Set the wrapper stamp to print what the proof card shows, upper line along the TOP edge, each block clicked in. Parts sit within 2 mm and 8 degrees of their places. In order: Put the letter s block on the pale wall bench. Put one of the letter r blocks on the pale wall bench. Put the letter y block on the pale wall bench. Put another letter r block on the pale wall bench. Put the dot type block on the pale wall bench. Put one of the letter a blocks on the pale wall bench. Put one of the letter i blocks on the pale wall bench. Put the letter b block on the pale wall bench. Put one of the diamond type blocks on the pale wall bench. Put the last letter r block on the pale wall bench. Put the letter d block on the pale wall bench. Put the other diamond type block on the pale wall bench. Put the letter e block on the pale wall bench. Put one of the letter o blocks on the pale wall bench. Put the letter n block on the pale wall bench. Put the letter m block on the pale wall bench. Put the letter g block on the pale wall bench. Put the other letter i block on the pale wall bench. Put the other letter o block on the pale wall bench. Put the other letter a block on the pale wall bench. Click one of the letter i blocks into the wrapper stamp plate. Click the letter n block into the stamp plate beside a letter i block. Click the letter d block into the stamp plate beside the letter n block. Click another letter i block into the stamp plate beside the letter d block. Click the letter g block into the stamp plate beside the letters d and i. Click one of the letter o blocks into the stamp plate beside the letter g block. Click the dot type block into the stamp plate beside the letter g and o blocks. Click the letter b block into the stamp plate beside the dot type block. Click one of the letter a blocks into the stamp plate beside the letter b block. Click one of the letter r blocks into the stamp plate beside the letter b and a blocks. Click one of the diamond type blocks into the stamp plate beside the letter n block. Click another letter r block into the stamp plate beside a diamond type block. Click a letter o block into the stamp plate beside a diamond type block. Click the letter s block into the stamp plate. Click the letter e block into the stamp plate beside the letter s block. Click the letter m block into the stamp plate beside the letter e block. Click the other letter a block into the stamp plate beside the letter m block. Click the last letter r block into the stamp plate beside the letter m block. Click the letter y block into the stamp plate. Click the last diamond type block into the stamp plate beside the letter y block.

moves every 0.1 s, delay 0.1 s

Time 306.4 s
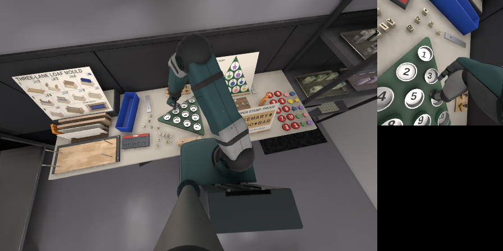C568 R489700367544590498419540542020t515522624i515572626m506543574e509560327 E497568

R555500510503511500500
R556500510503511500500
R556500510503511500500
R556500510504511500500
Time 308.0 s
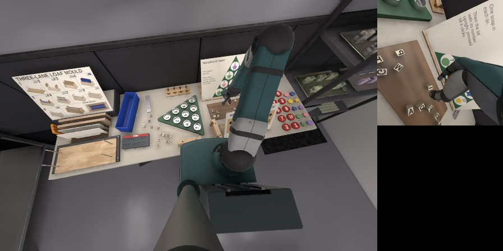C568 R582701383543590489465528590020t515522624i515572626m506543574e563562335 E497568

R552504505504508497500
R547505504503506497500
R539506504502505498500
R530508502502504498500
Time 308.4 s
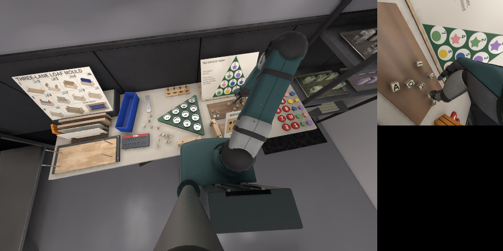C568 R600703385545589489475525594020t515522624i515572626m506543574e574567334 E497568

R521509501502503498500
R514509500501502499500
R508508500
R504508500
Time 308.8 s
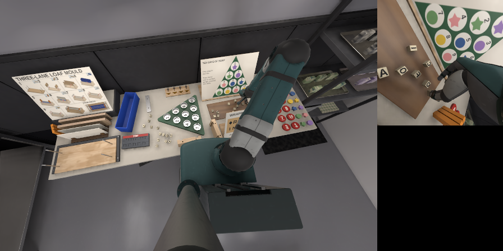C568 R608706386546588488479524595020t515522624i515572626m506543574e578571335 E497568

R502505501
hold
R500501499
hold
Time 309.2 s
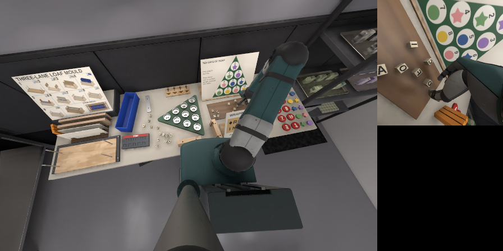C568 R609708386546588488479524595020t515522624i515572626m506543574e578573335 E497568

hold
hold
R499507500t500502499i500496499
R499513499501499499500t500506499i501492498m500500499
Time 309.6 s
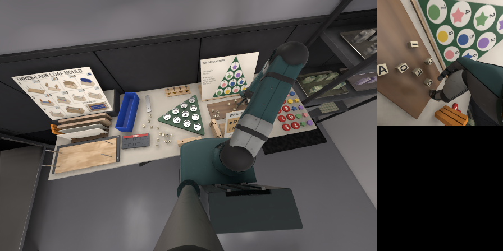C568 R609710386546588488479524595020t515522624i515571626m506543574e578574336 E497568

R499514499t500501500i500497500m500500501
R499512499t500503500i500496500m500500499
R500509500t500500501i500501501m500500501
R500507500t500503499i500497499
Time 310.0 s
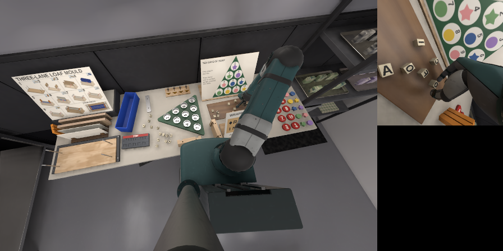C568 R608715386547588489479523595014t515526624i516567625m506543573e579578338 E497568

R500504500t500501500i500501500
hold
Rt500499501
hold
hold
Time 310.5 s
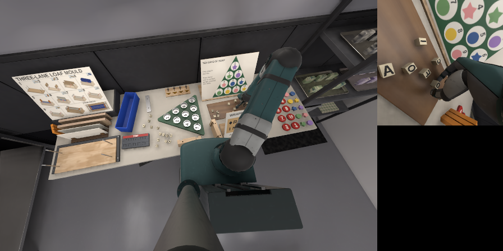C568 R608716386547588489479523595014t515526625i516567625m506543574e579579338 E497568

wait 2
Rt500506500i500496500
hold
Rt500506500i500495500
Rt500506500i500495500
Rt500501500i500499500
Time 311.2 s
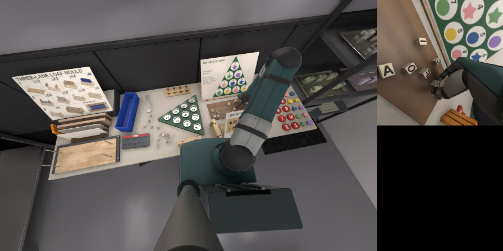C568 R608716386547588489479523595007t515532625i516564626m506543574e579579338 E497568

Rt500504498i500496498m500500499
Rt500508497i501492497m500500497
Rt501511496i502490497
R500494500m500500497
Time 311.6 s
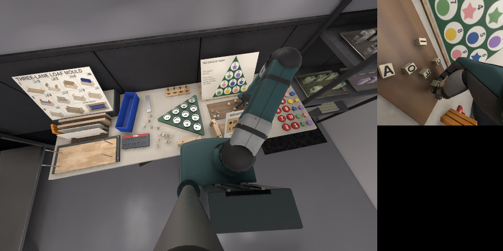C568 R608716386547588489479523595005t515533624i515562625m506543572e579579338 E497568

R500483500m500500497
R493475498500501502500t501508498i501490497m500500497
R480472495499503505500m500500497
R467477492499505508500
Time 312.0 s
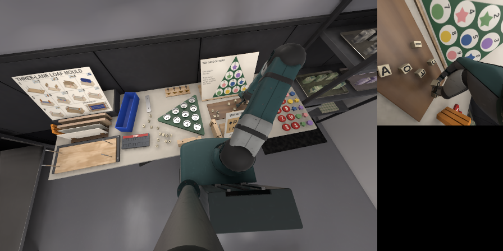C568 R604707385544589488480523595004t515534624i516563625m506543569e576570335 E497568

R456486490499507510500m500500497
R450493489498507510500
R448496489497506510500
R448497489497505509500m500500497
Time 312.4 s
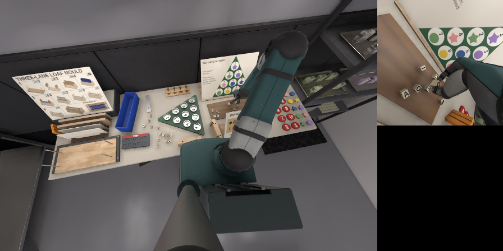C568 R586702380531593483486522596004t515534624i516562625m506544566e566562334 E497568

R447497489497505509500
R446497489496504509500
R445498489495503508500m500501499
R445498489495502507500
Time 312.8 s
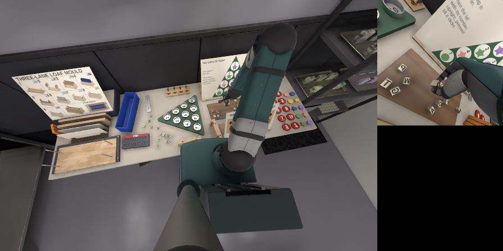C568 R560701374516595475489527596004t515534624i516562625m507544563e554559334 E497568

R445497490495502506500
R444497490495501506500
R444497490495500505500
R444497490494500505500
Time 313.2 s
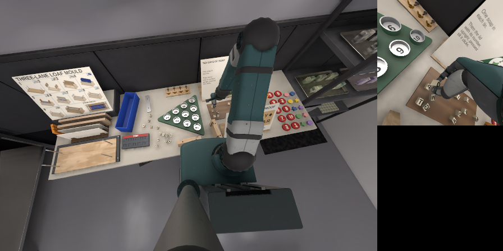C568 R540700369509595469488532594005t515534624i516562625m507544563e541556333 E497568

R444497490494500504500
R444497490494500503500
R444498490494500503500
R443498490494500502500
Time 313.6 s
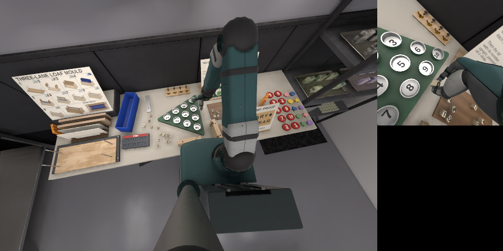C568 R517699364504592460486540591005t515534624i516562625m507544563e527556331 E497568

R443498490494500501500
R444498490494500501500
R444499490495500500500
R445500490495501500500
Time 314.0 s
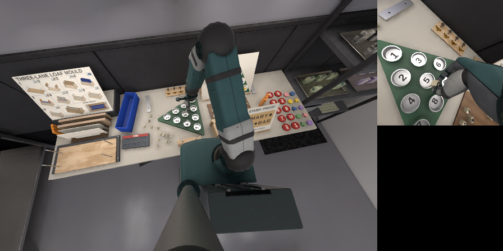C568 R493698359503588452485548587005t515534624i516562625m507544563e513558327 E497568

R445500490495502499500
R445501490495502499500
R445502490495503498500
R446504491495504497500
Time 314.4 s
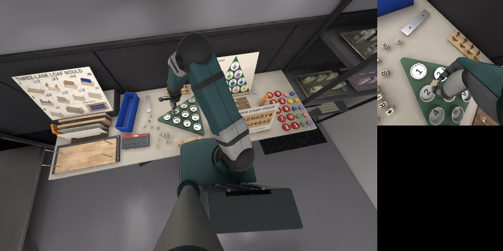C568 R466698354503583444489556582005t515534624i516562625m507544563e500563324 E497568

R446507492496504497500
R447510492497504497500
R449514492497505497500
R457519494498506497500
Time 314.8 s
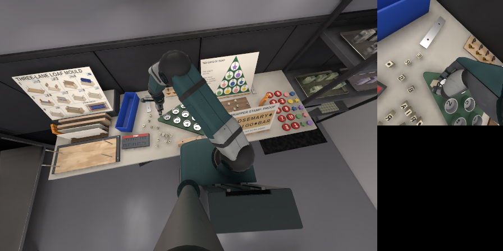C568 R445701350504580440496561579005t515534624i516562625m507544563e487575321 E497568

R469523496498505498500
R481523498499503499500
R492521499
R499518500
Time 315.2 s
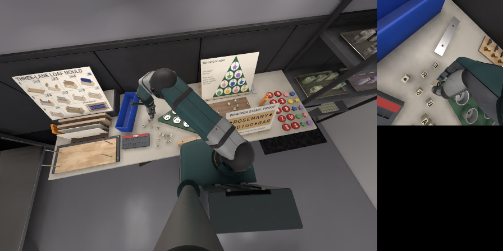C568 R433712348503578437503563578005t515534624i516562625m507544563e481588321 E497568

R501514500
R501510500
R500507500
R500504500
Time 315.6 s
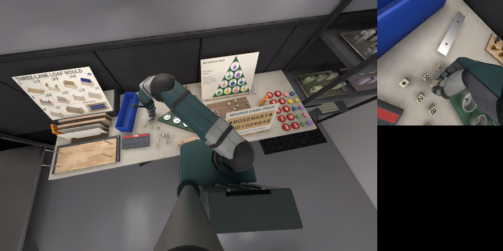C568 R433717348502578437503563578005t515534624i516562625m507544563e480591321 E497568

hold
hold
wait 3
Rt501504499i501495499
Rt500499500i500499500
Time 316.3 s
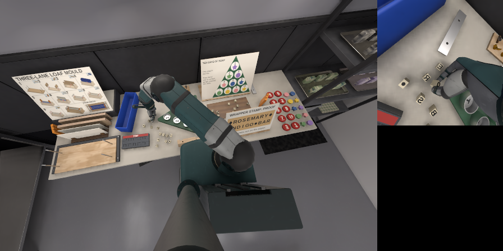C568 R433718348502578438503562578005t516533624i516563625m507544563e480592321 E497568

Rt500498500i500502500
Rt500496500i500504500
Rt500491500i500509500m500500502
Rt500491500i500510500m500499506
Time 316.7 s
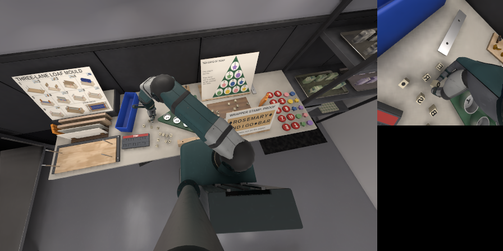C568 R433717348502578438503562578013t515527624i516566625m507544564e480592321 E497568

Ri499511500m500499509
R500501501i499511500m500499507
Ri498511501m500500505
Rm500500503
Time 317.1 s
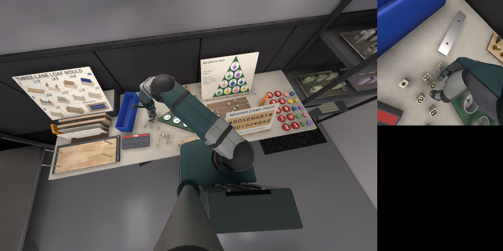C568 R433717349502578438503562578018t515522624i516569624m507543572e480592321 E497568

R501496500i498511502
R501485500i498512502
R506475501
R517467502500500500500i500497500
